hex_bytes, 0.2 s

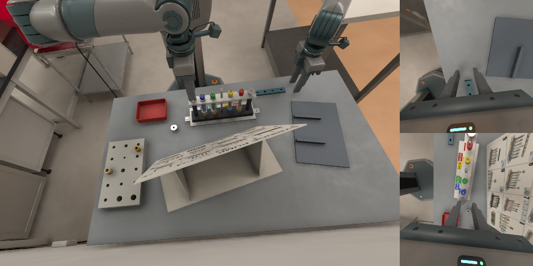R -77 471 400, -1 100 0, 7 0 -100, 33. L 337 632 537, 0 100 0, 7 0 -100, 42. Camera 659, -9 88 46, 99 10 0

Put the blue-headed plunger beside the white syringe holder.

8BE7A78AF800800800BDB800800800800800800AB1
